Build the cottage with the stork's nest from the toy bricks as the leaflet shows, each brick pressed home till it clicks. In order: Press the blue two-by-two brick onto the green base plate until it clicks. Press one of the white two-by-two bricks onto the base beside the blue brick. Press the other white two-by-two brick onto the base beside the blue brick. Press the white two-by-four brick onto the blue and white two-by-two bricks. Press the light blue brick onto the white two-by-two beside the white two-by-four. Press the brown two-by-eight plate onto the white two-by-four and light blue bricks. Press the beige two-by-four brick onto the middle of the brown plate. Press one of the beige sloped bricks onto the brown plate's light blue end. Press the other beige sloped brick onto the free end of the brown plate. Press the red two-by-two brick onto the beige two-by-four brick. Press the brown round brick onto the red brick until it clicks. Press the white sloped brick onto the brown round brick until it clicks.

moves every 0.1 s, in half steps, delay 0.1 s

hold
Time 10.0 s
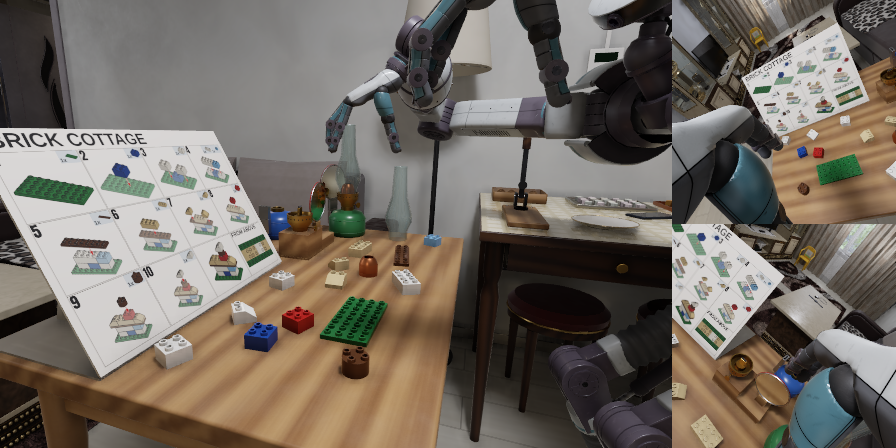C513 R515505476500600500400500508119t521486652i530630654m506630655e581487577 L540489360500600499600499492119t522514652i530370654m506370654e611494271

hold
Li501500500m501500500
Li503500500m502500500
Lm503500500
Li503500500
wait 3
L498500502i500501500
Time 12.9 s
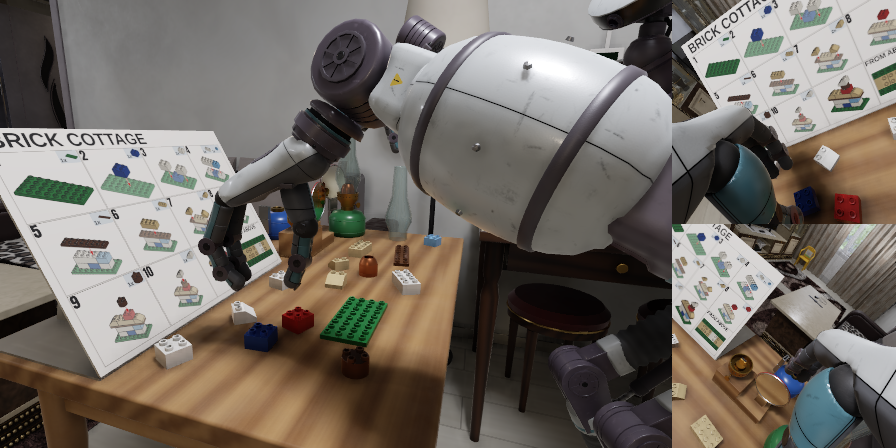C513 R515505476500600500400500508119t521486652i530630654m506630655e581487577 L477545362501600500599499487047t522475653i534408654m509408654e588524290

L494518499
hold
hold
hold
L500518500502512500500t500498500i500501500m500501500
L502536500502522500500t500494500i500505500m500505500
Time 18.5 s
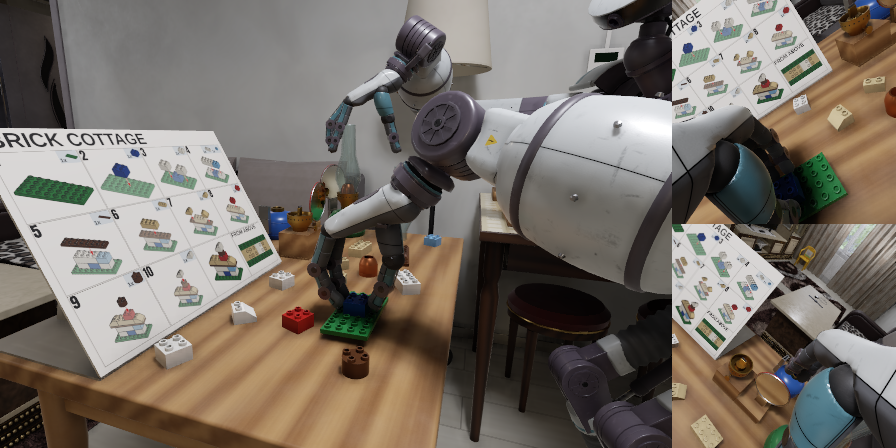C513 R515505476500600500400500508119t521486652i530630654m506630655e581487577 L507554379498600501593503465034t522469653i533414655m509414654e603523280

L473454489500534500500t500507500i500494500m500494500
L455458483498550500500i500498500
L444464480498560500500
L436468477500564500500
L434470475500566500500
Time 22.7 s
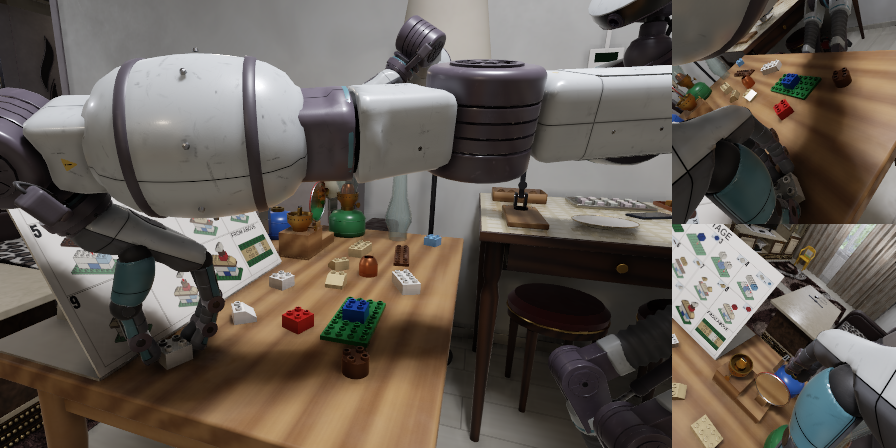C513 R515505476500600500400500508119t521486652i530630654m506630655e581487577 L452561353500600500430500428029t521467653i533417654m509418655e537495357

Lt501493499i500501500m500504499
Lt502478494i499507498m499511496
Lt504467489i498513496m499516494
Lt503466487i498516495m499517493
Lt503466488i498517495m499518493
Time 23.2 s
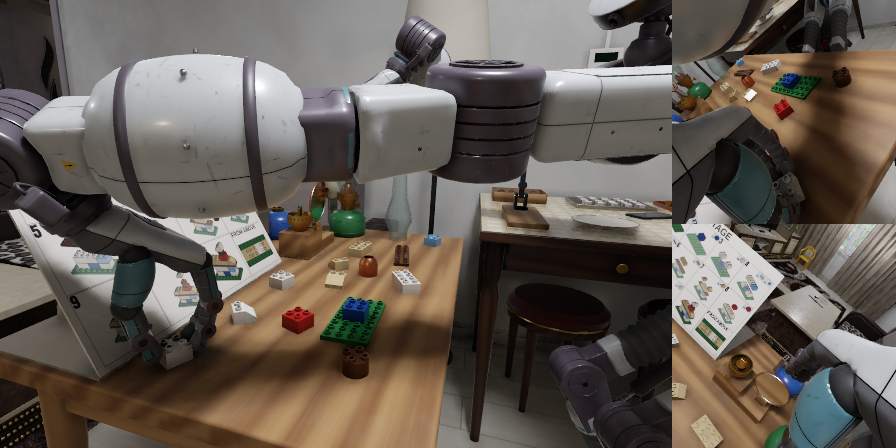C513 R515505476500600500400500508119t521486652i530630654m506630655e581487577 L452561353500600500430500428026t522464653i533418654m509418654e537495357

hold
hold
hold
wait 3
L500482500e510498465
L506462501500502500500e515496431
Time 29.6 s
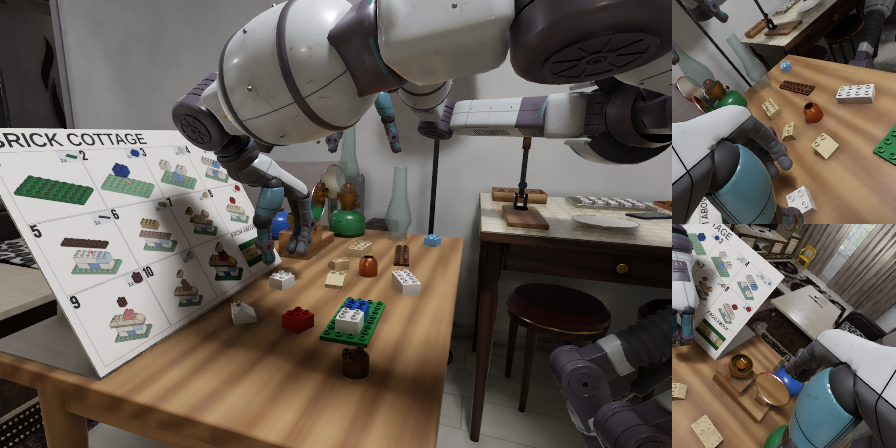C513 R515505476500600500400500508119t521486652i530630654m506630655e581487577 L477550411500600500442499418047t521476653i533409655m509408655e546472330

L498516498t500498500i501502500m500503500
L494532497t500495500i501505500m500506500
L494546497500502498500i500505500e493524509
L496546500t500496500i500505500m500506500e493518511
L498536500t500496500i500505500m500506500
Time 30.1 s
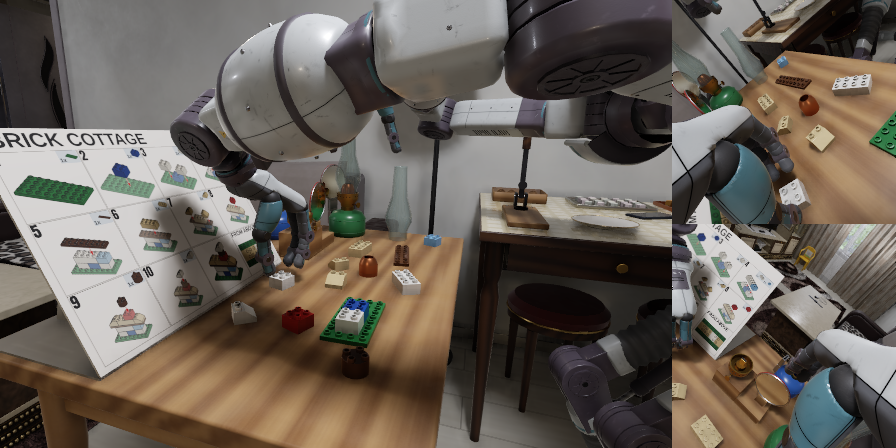C513 R515505476500600500400500508119t521486652i530630654m506630655e581487577 L476558411501600500441500419037t521471653i534414655m509414655e545476332

L500520500i500505500m500506500
L502510498t500496500i500505500m500506500
Lt500496500i500506500m500506500
Lt500499500i500501500m500501499
L498502500t501487497i499506498m500506497
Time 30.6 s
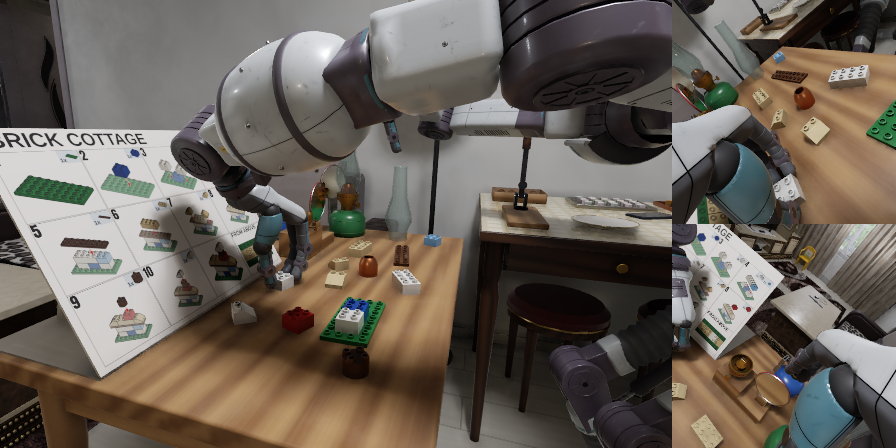C513 R515505476500600500400500508119t521486652i530630654m506630655e581487577 L476561411500600500441500419029t521469654i534420655m509421655e545478332

Lt503473492i498511496m499512494
L500502500t504464487i498517494m499517492
Lm499516493
Lt503465488i498518494m499517493
hold
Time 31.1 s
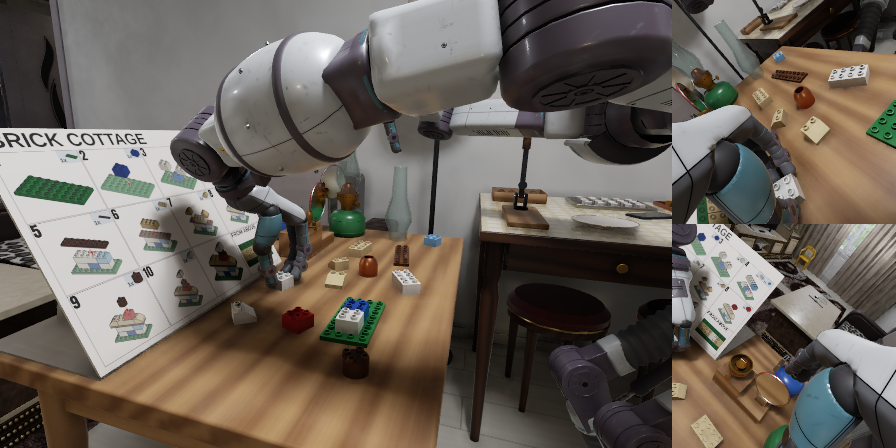C513 R515505476500600500400500508119t521486652i530630654m506630655e581487577 L476561411500600500441500419025t522466653i534420654m509421654e545478332

hold
L502482500
L504462498500498500500
L509444495500484500500e519466470
L515440491500468500500e531456451
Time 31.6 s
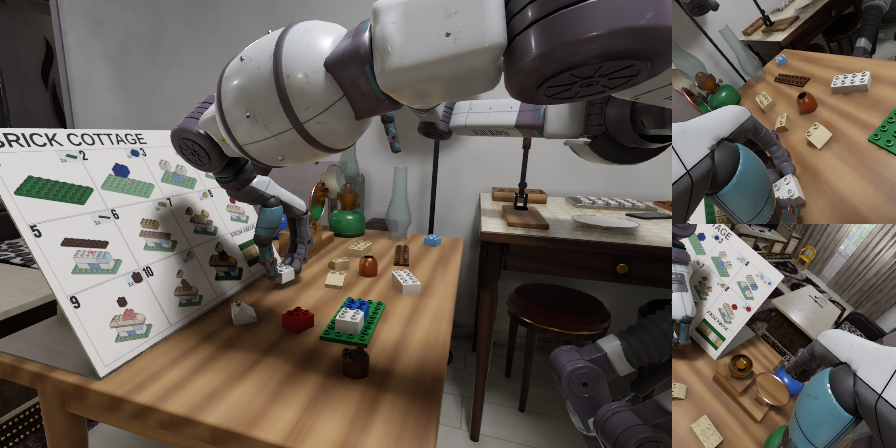C513 R515505476500600500400500508119t521486652i530630654m506630655e581487577 L477555410500600499445500417025t521466653i534421654m509421654e547474329

Re500500500 L523436488502452500500e545452430
L530438483502444500500e557454415
L535442475502440500500e569452411
L537446470502438500500
L544456464502438498500e580476410
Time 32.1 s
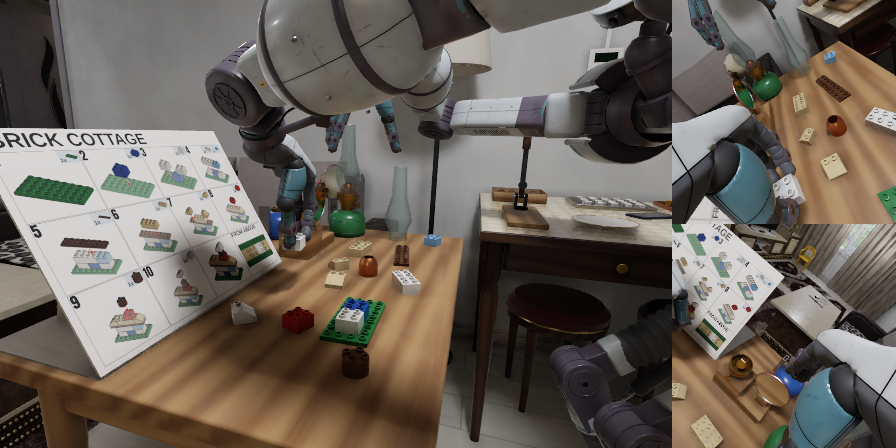C513 R515505476500600499400500508119t521486652i530630654m506630655e582487577 L484540405500600499490499400025t521466653i534421654m509421654e561462310

L546458460502440500500e583484412
L551468457502440500500e587500412
L552476459502438500500e585516418
L556492459502438498500e582532424
L554504459502440498500e577536433
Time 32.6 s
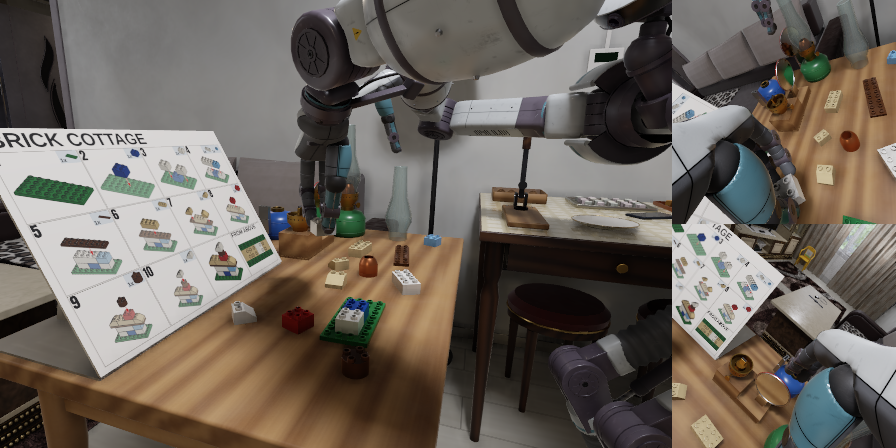C513 R515505476500600499400500508119t521486652i530630654m506630655e582487577 L499532394500600501548501412025t521466653i534421654m509421654e583463289

L550524463502440498500e568538445
L541540468502438500500
L533558475500438500500
L522564482500440498500t505465487
L513560487500446498500
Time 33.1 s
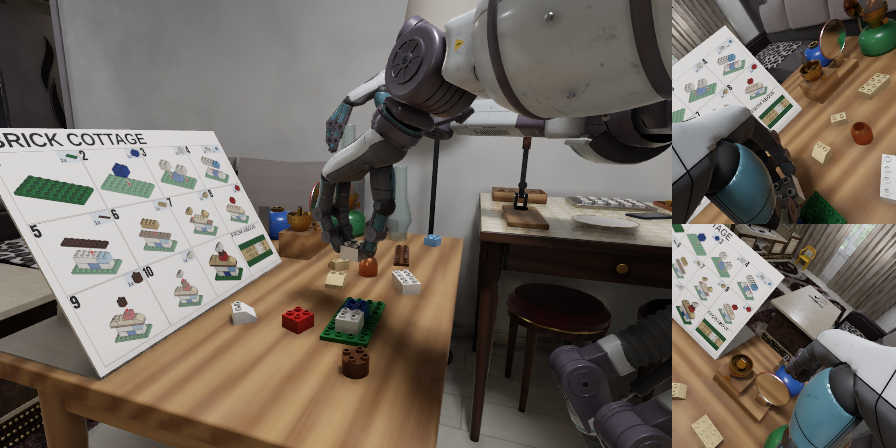C513 R515505476500600500400500508119t521486652i530630654m506630655e582487577 L508543388500600502583501445025t521466653i534421654m509421654e595470279

L509554491500454500500
L507542495500470502500
L504532498498484500500
L500518500498494500500e491498505
hold
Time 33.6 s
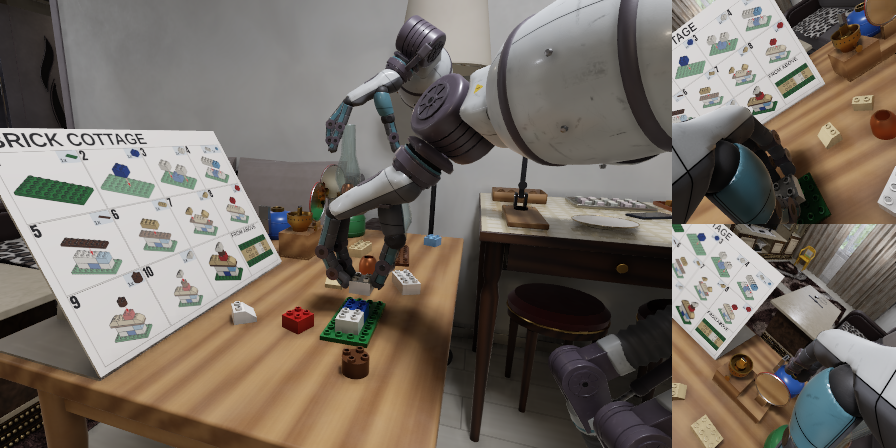C513 R515505476500600500400500508119t521486652i530630654m506630655e581487577 L509552387500600501594501466025t521466653i534420654m509421654e593473280

hold
hold
L502508502498498502500
L504518504
L502522502498498502500
L498522496
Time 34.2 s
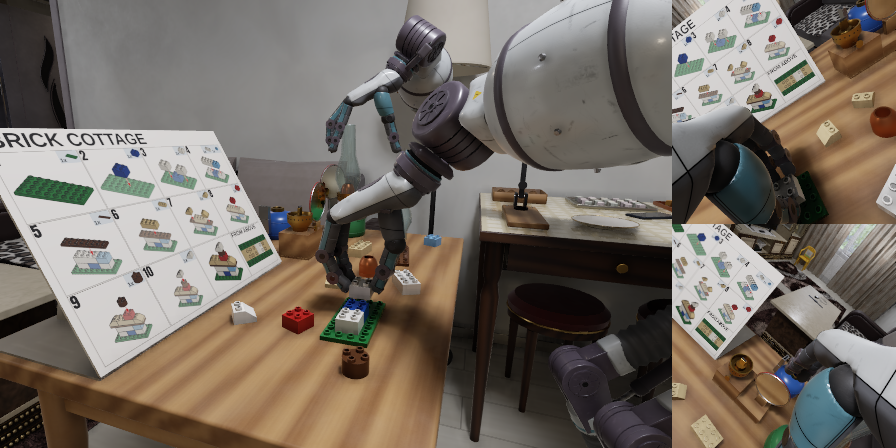C513 R515505476500600500400500508119t521486652i530630654m506630655e581487577 L510555387498600500595502467025t521466653i534420654m509421654e592474280

L499520494
L500518496
L500518500
L500520502
L500520500
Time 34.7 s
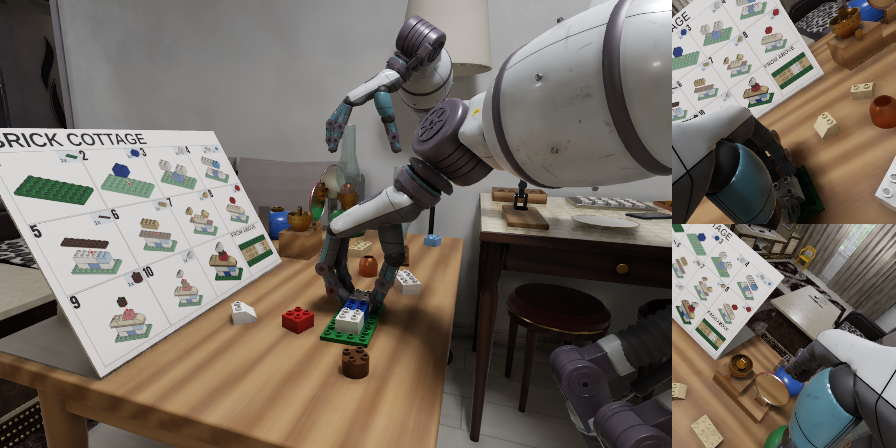C513 R515505476500600500400500508119t521486652i530630654m506630655e581487577 L510559386498600500595502468025t521466653i534420654m509421654e592476280

hold
hold
L500508500t502482496i498509498m500509497
L500500500t500499500i500500501m500501500e500494500
L500500500t500501500i500499500m500499500e500494500
L500500500e500496500
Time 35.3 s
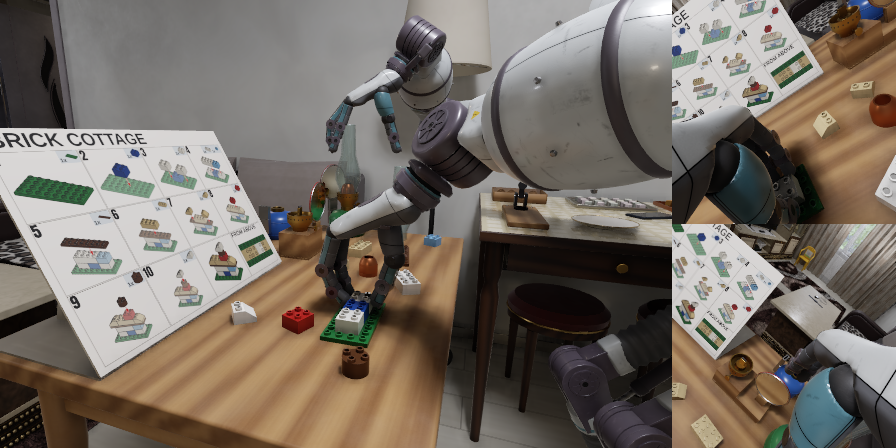C513 R515505476500600500400500508119t521486652i530630654m506630655e582487577 L509559386498600500595502468028t521468653i534419655m509420655e592475280

L500496500t500500499i500499499m500499499
L500490500
L502478502t500504500i500495500m500495500
L504466504t501508500i500490500m500490500
L513454515500494500500t501508501m500490500
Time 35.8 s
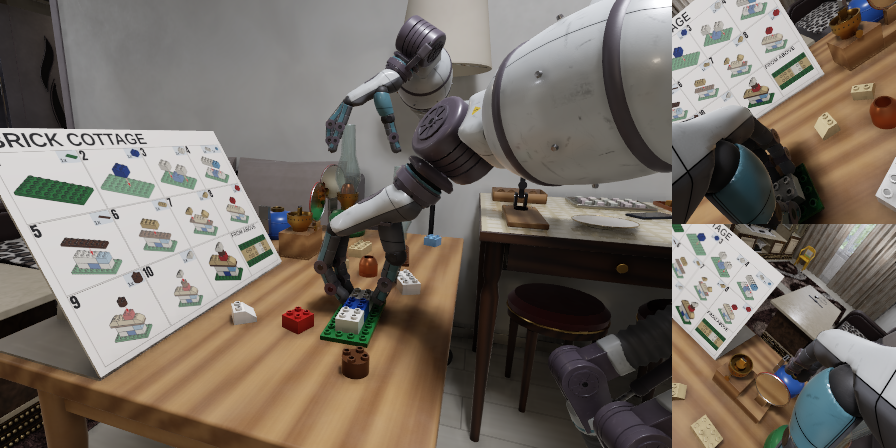C513 R515505476500600500400500508119t521486652i530630654m506630655e581487577 L510556386498600500595502468034t521470652i534416654m509416654e592474280

L523450528500484500500t500504501m500494500
L539454548500474500500e465468529
L550462561500464498500
L561478569500460498500
L563496569500460498500
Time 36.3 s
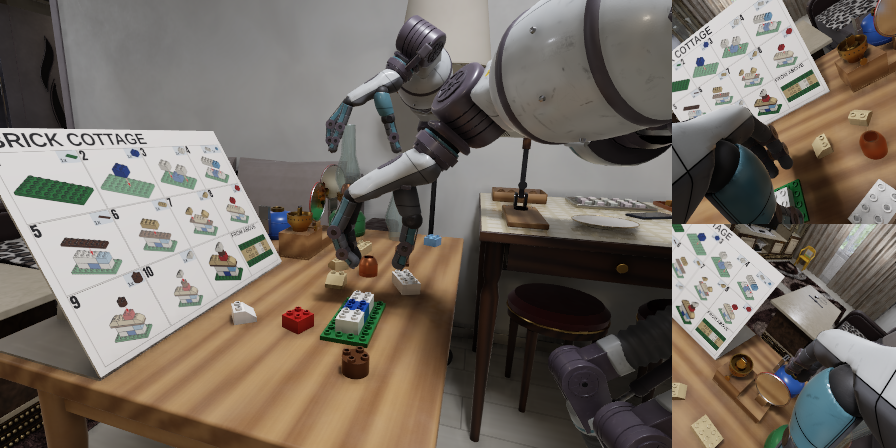C513 R515505476500600500400500508119t521486652i530630654m506630655e581487577 L518545397498600500599502488048t521476654i534408654m509408654e583468287

L558514560498464498500e419478570
L545524549498470498500
L527530531498482498500
L513530515500490498500
L504518504
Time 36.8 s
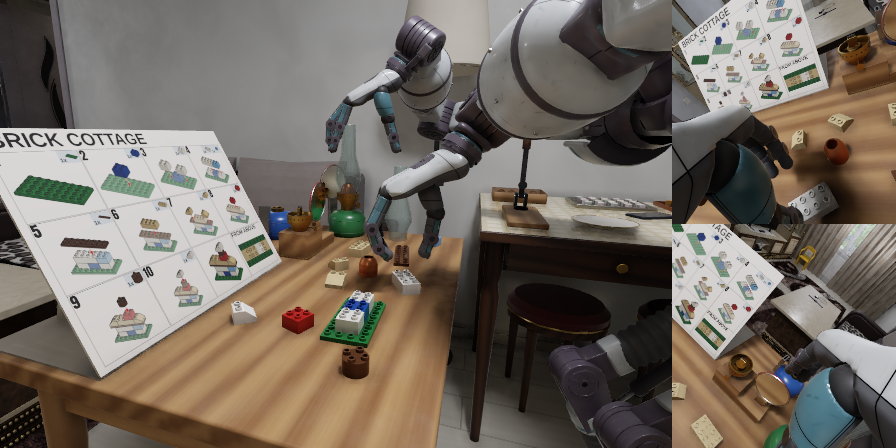C513 R515505476500600500400500508119t521486652i530630654m506630655e581487577 L530549409499600500599501513048t521476654i534408654m509408654e568466301

hold
hold
hold
L503514506t500496500i499501500m500502500
L505530511t500497500m500501500
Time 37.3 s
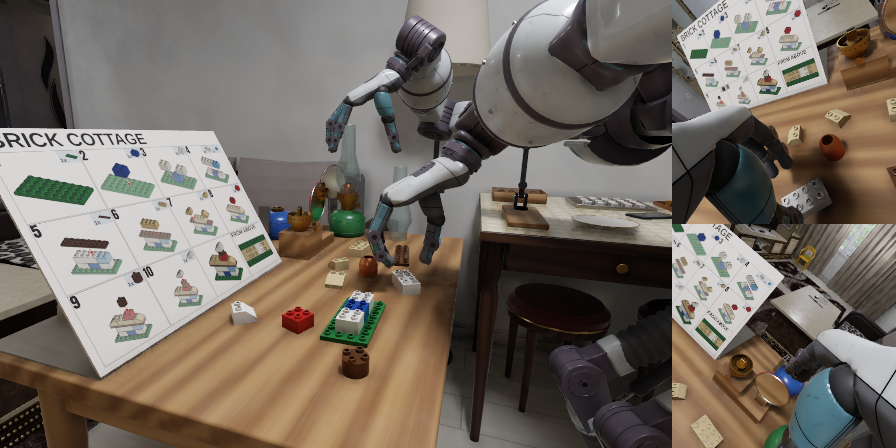C513 R515505476500600500400500508119t521486652i530630654m506630655e581487577 L530550410500600500599500514047t521476654i534408654m509408654e567467302

L505544511500502500500t501490498i499503499m500503499e482516516
L503546506t500498500i500501500m500501500
L502536502i500503500m500503500
L500522500t500494499m500503499
Lt500501500i500499500m500501500
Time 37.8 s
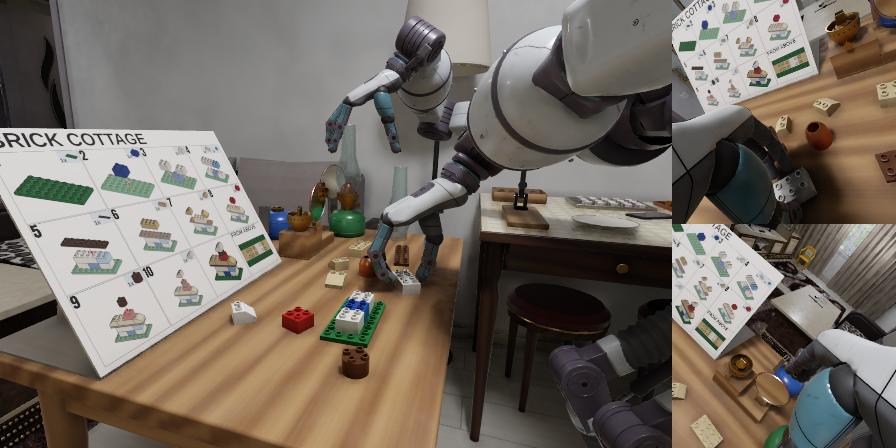C513 R515505476500600500400500508119t521486652i530630654m506630655e581488577 L531560411500600500599500513039t521471653i533411654m509411654e564472304

L500502500t500500499i500499500
Lt500505501i500501501
Li500502500
Lt500500501i500501500m500501500
Lt500495500i500503500m500504500
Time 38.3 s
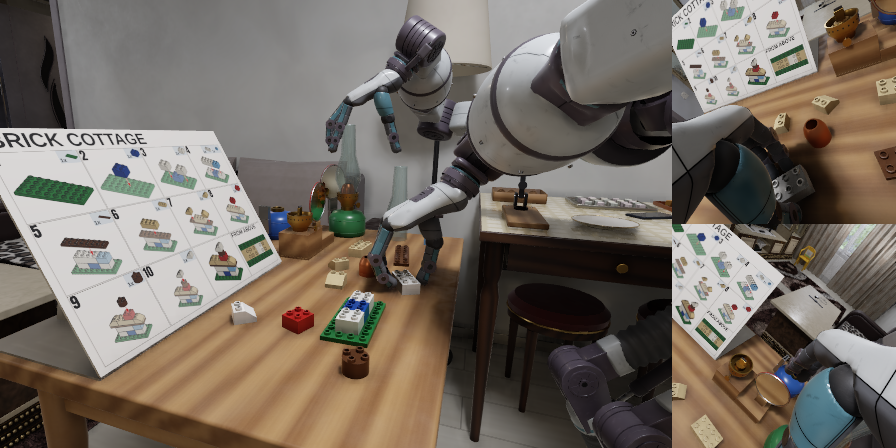C513 R515505476500600500400500508119t521486652i530630654m506630655e581488577 L531561411500600500599500513039t521472653i533412654m509412654e564472304

Li500504500
Lt500494499i500505500m500504500
Lt500495500i500505500m500504500
Li500505500m500504500
Lt500496499i500502499m500502499
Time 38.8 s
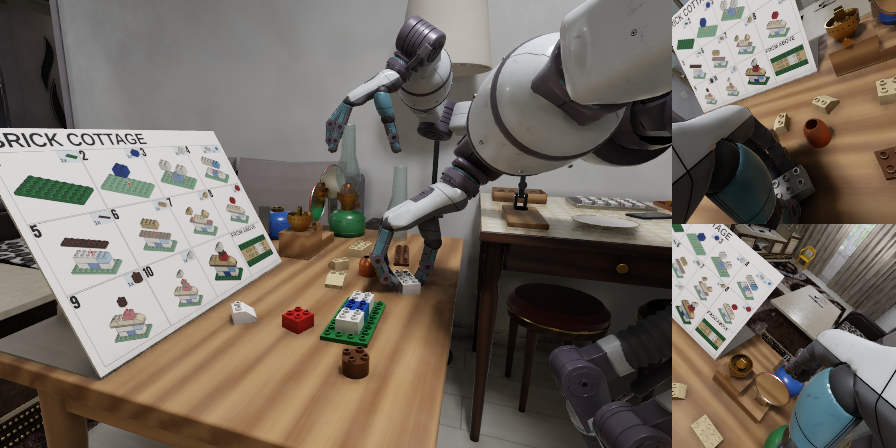C513 R515505476500600500400500508119t521486652i530630654m506630655e581488577 L531561411500600500599500513029t521466654i533417655m509417654e564472304

Lt502482494i499508497m500507497
Lt503469489i498514496m499513495
Lt504466487i498516495m499515494
Li498518495m499516494
hold
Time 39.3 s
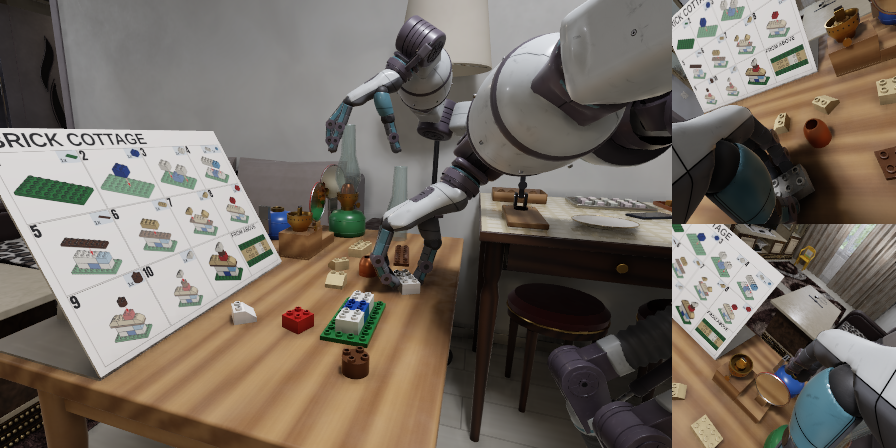C513 R515505476500600500400500508119t521486652i530630654m506630655e581488577 L531561411500600500599500513025t522463652i533417654m509418654e564472304

Lt503468488
L500498500
L500482498
L496464496
L486448482500506500500e531468475
L473444467500512500500
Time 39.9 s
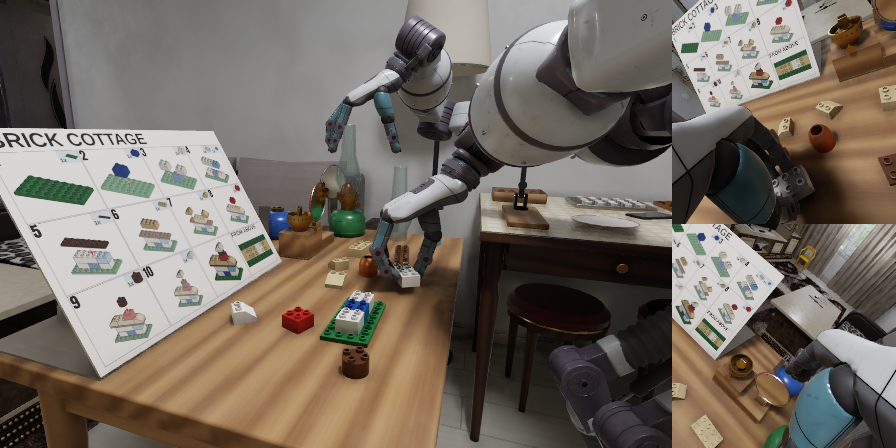C513 R515505476500600500400500508119t521486652i530630654m506630655e581487577 L530555410500600500599500512025t522463652i533418654m509418654e567469302

L459448446500522500500
L451462427500528500500
L446470416502530502500e601510418
L446478414502530502500
L446488414502530502500
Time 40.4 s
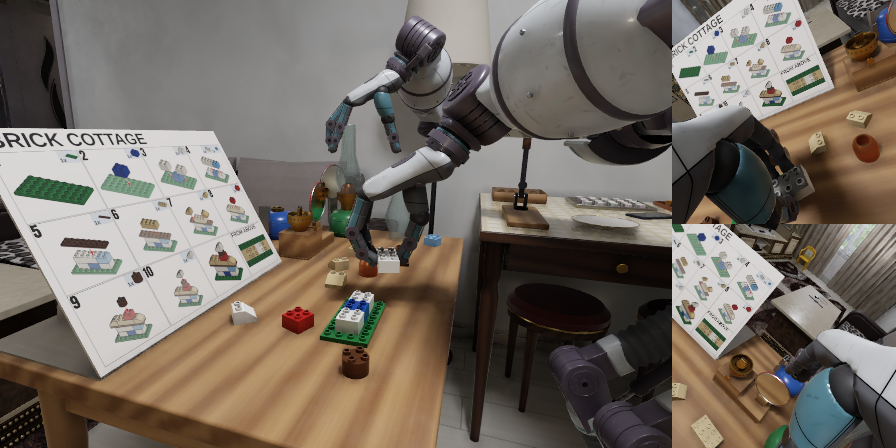C513 R515505476500600499400500508119t521486652i530630654m506630655e581487577 L516545390499600500599501486025t522463652i533418654m509418654e589468283

L448502414500530502500
L451512425500528502500e556522467
L460520440500522500500e538512478
L474524463502514500500
L488526481
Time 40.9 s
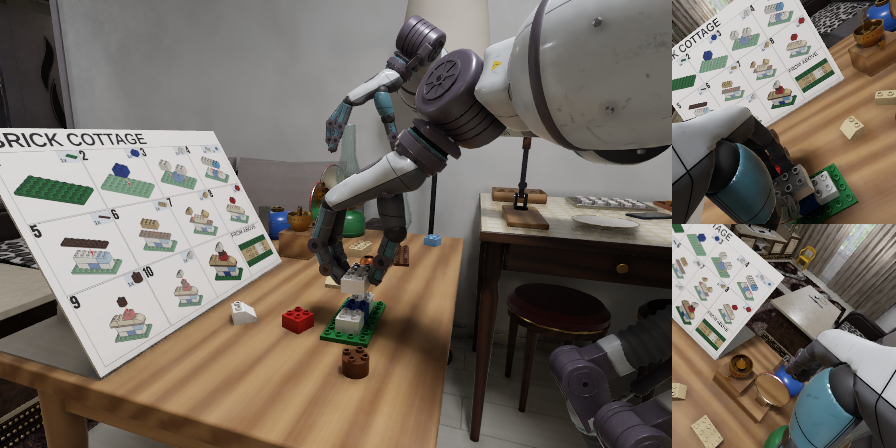C513 R515505476500600500400500508119t521486652i530630654m506630655e581487577 L507548375499600501595501468025t521463652i533418654m509418654e602474275

L497514494
L500506500
hold
hold
L500506500498498502500
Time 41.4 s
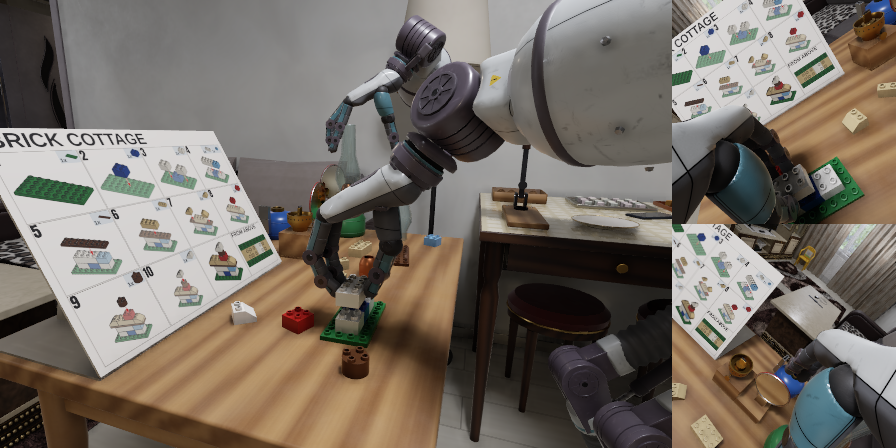C513 R515505476500600500400500508119t521486652i530630654m506630655e581487577 L506550374499600501595502467025t521463652i533418654m509418654e602475275

L502514502498496502500
L502516502
L500514500
L500512500
L500512500
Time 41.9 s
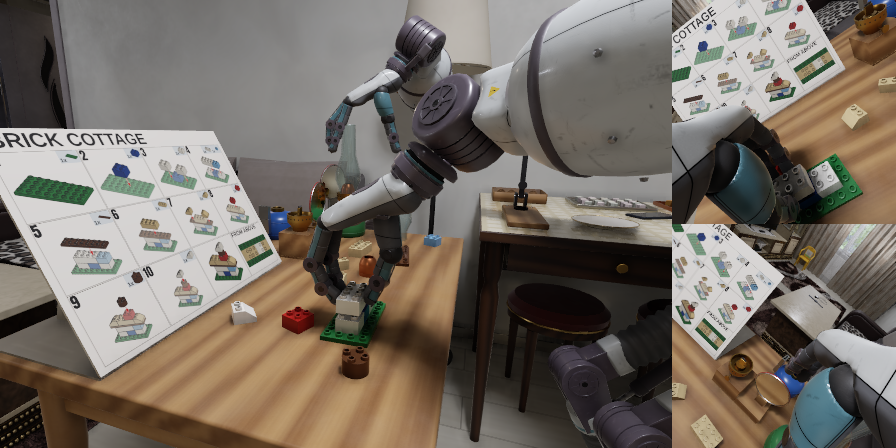C513 R515505476500600500400500508119t521486652i530630654m506630655e581487577 L507554374498600500595502469025t521463652i533418654m509418654e601476275

L500514500
L500518500
L500524500
L500528500
L498526498
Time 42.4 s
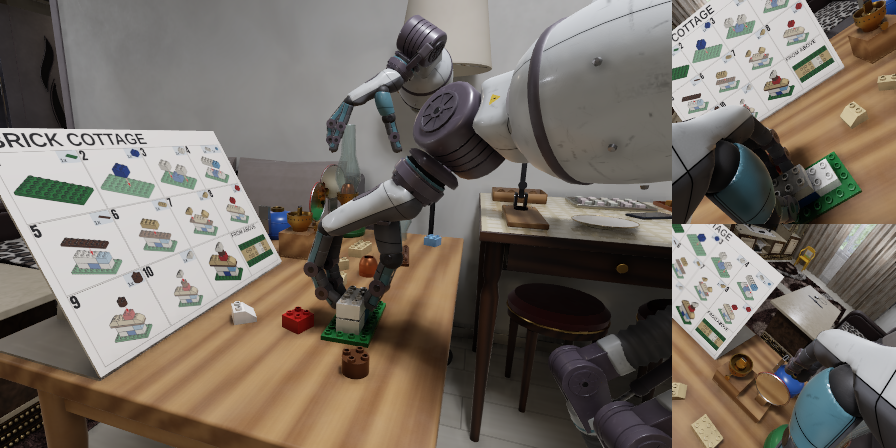C513 R515505476500600500400500508119t521486652i530630654m506630655e581487577 L507555375497600500595503469025t521463652i533418654m509418654e601477275

hold
L500522498498500498500
hold
hold
R507488507 L500510500t503475492i499513497m500512496
R518472516 L500500500t501491498i500505499m500504499
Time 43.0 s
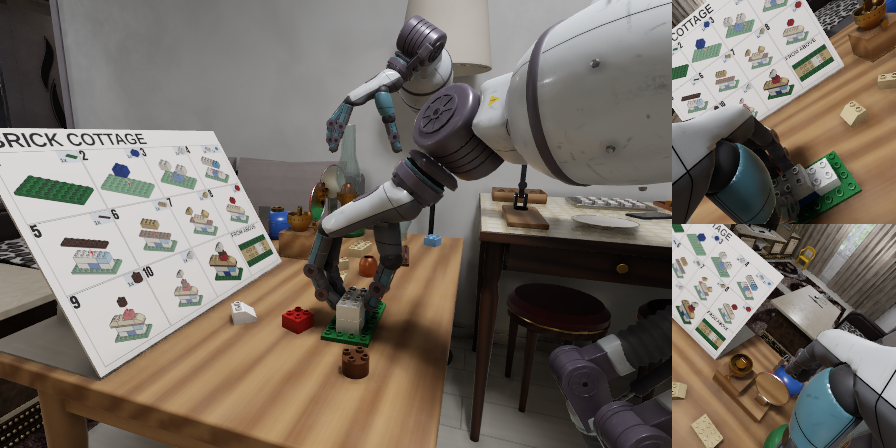C513 R515505476500600500400500508119t521486652i530630654m506630655e582487577 L507555375497600500595503469025t521463652i533418654m509418654e600477275

R530456525 L500498500t500501500i499500500m499500500
R539448530 Li499499500m499500500e500492502
R553444532 L500496500m500499500
R565442531 L500490500t500500499i500499500
R573446530 L502478502t500502500i500497500m500497500
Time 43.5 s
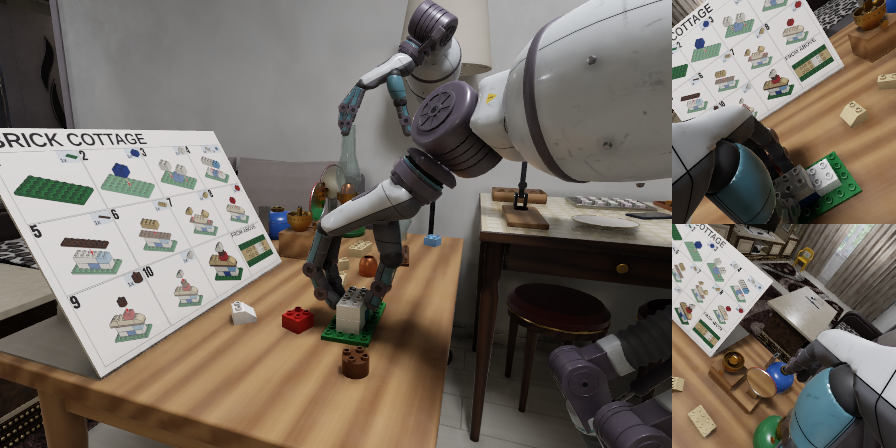C513 R525493483499600499400499508119t521486652i530630654m506630655e589481583 L507554375498600500595502469030t521466653i533416655m509416654e600475276

R573448530e549456531 L507464511500502502500t500508500i501493500m500493500
R563456533e561446536 L519458532500514502500t500511501i501492500m500491500
R550464537 L531462555500528500500t500508501i500495500m500494500
R533480535 L542476577498540498500m500498500e476482514
R515492528 L551488590498548498500e468476521
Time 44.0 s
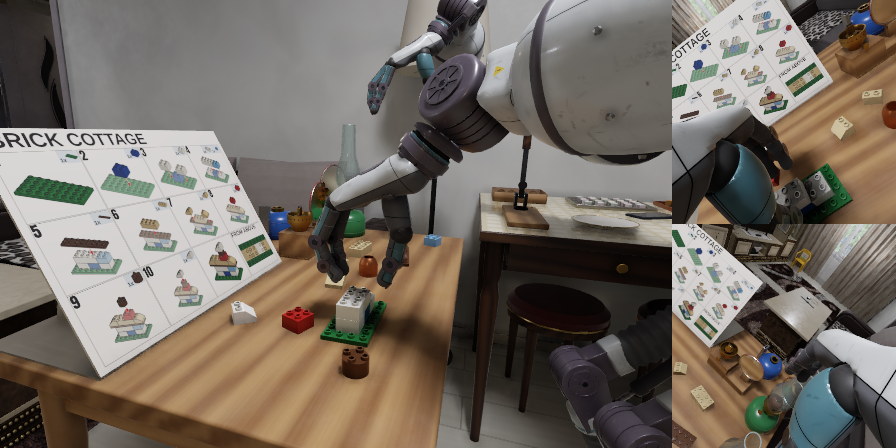C513 R542481492499600500400499508119t521486652i530630654m506630655e602473591 L511546383497600500590503457048t521476653i534408655m509407654e599473277

R504500517 L555494596498554500500e461472526
L559496596498554498500
R500498500 L557494596500554498500
L557494596500554498500
L556496598500554498500e439474548
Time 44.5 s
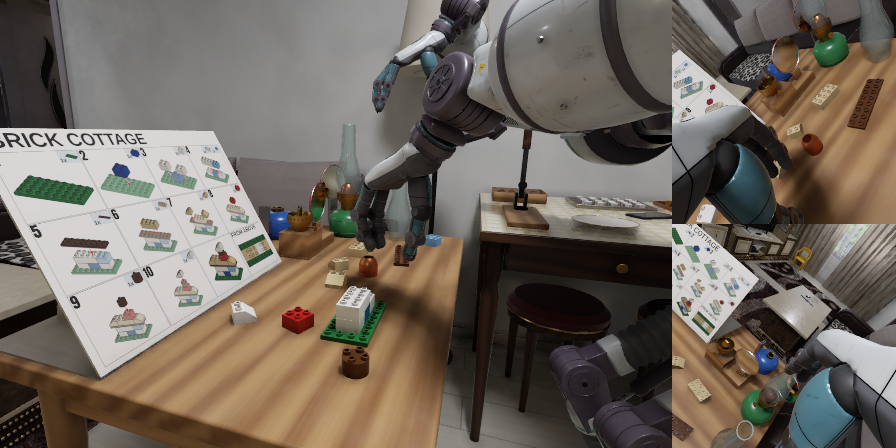C513 R543481494500600499400500508119t521486652i530630654m506630655e604473592 L527544409498600499557501418048t521476654i533408655m509408654e587467285

L554494600500554498500e434474554
L554494600500554498500e429478565
L554496600500554496500e427484569
L552498600500554496500e424494575
L552500600500552498500e423502583
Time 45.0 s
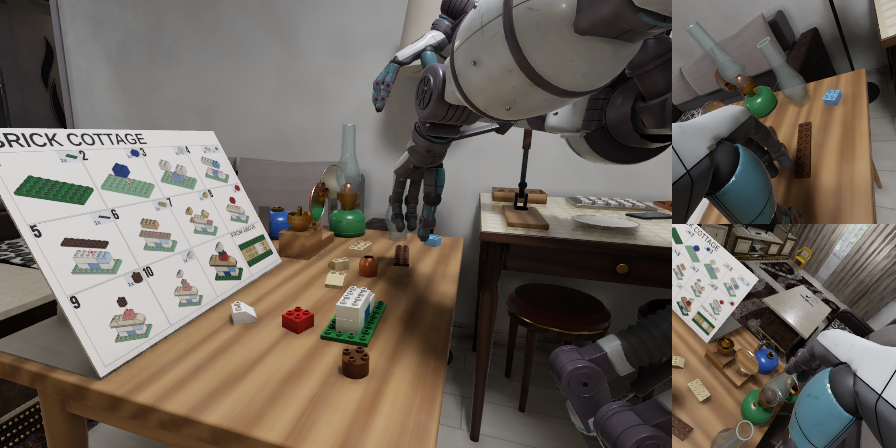C513 R543481494500600500400500508119t521486652i530630654m506630655e604473592 L539542432498600499518500402048t521476654i533408655m509408654e569461302

L552504600500552498500e422510591
L554508600500554498500e424516595
L552512598500554498500e425526603
L552516598500554498500e429532609
Re498502498 L548514599500552498500e434534616
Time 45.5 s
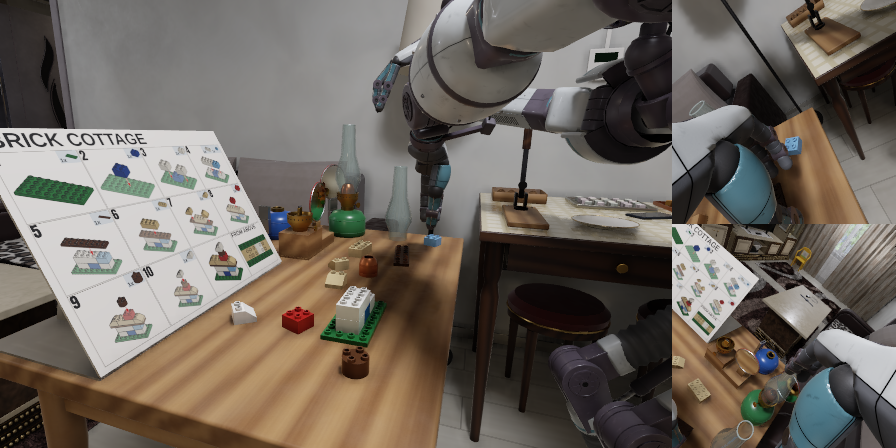C513 R543481494500600500400500508119t521486652i530630654m506630655e604473592 L553544458499600499471499404048t521476654i533408655m509408654e549465327

L544518599500550498500e440540621
L531512592502542498500e452534612
Re502498500 L520522576500532498500e464534597
L505518553500518500500e479520564
L501522530e489516533
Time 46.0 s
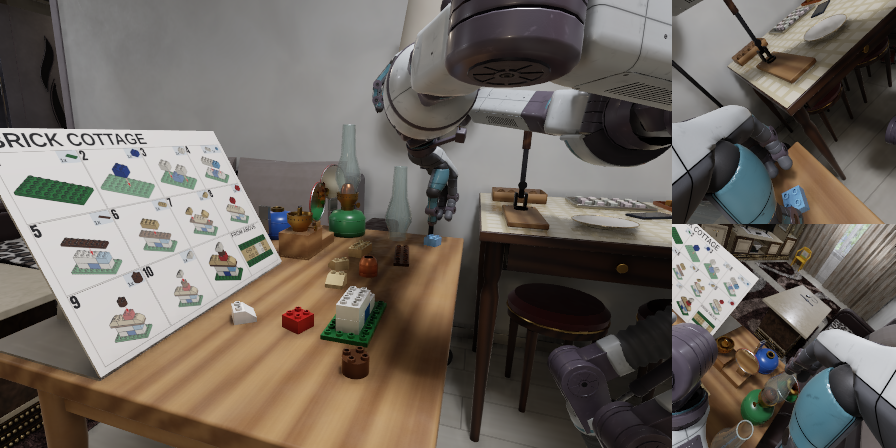C513 R543481495500600500400500508119t521486652i530630654m506630655e604473592 L561548481500600499438499422048t521476654i533408655m509408654e538473353

L499518510e497508514
L500508502
hold
hold
hold
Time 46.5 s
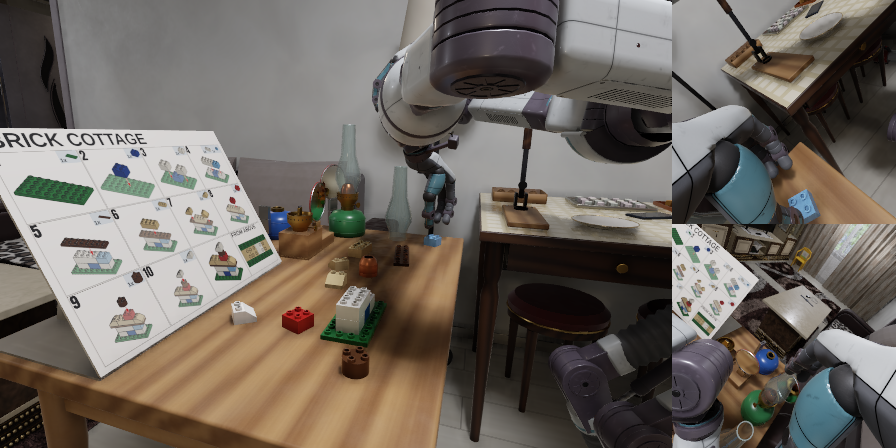C513 R543481494500600499400500508119t521486652i530630654m506630655e605473593 L561551483500600499437499422048t521476654i533408655m509408654e537474355

hold
L495512491t500495500i500504500m500503500
L490528483502502500500i500502500m500501500
L489540485t501484497i500507499m500506499
L493542491t500499500i500502500m500502500
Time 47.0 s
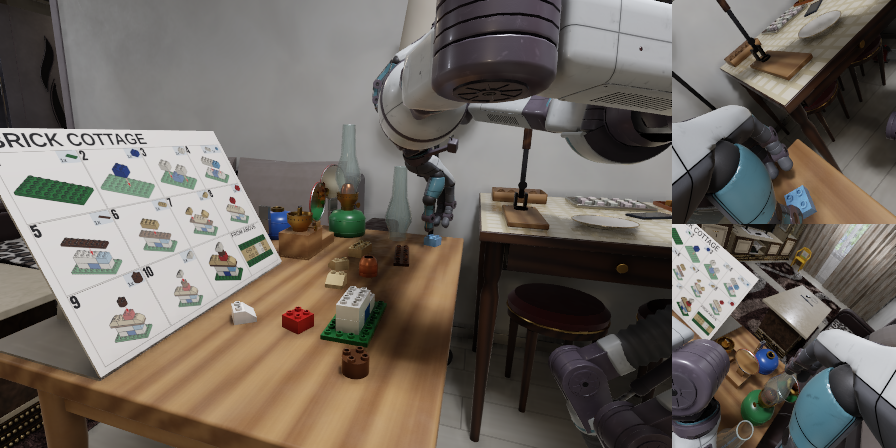C513 R543481494500600499400500508119t521486652i530630654m506630655e605473593 L560554481500600500437500423042t521472654i533411655m509409654e538478353

L498534498t501494499i500504500m500503500e498516502
L500520500t500506501i500499500m500500501e498506502
L502508502e499502506
L500502500e500500500
Le500498500
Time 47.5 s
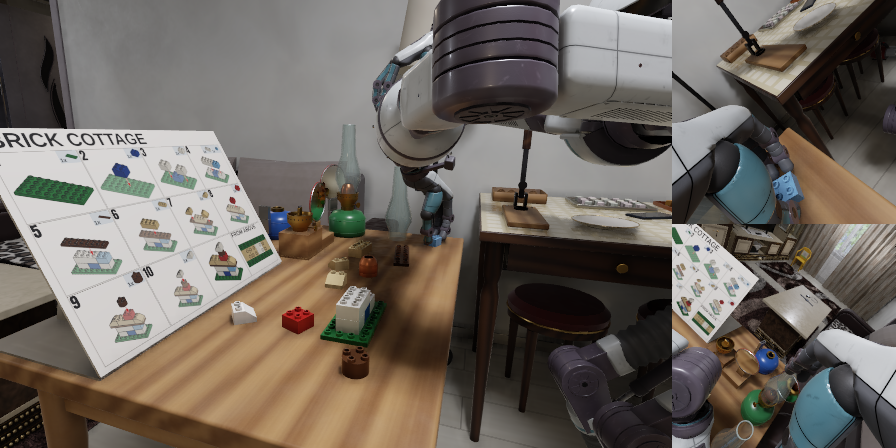C513 R543481494500600499400500508119t521486652i530630654m506630655e605473593 L559560480500600500436500423037t522470653i533413654m509412655e537480353

hold
Lt500498500i500501500m500502500
Lt500495500i500504500m500506500
hold
L500500500500502498500t500496500i500504500m500506499
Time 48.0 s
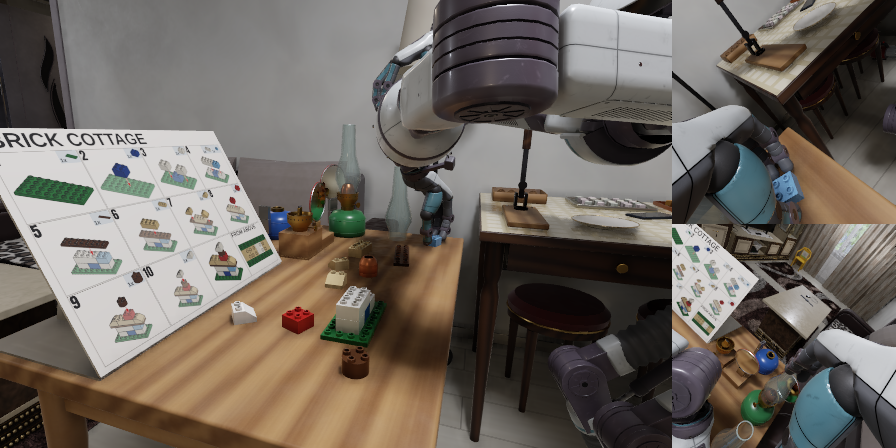C513 R543481494500600499400500508119t521486652i530630654m506630655e604473592 L559560480500600500436500423033t522468653i533415654m509416655e537481353

Lt500496500i500504500m500506499
L500500500500500500500t500501500i500504500m500501500
Lt500494499i500502500m500503499
Lt501480495i499507498m500508497
Lt503467489i498513496m499514494
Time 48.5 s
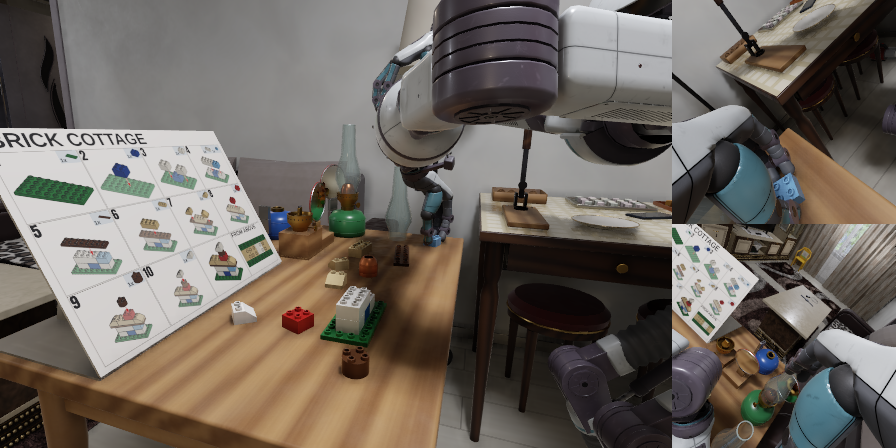C513 R543481494500600499400500508119t521486652i530630654m506630655e604473592 L559560480500600500436500423028t522467653i533418655m509419655e537481353

Lt504465487i498515495m499516493
Lt504465487i498517494m499519492
Li498518494
hold
L500498500
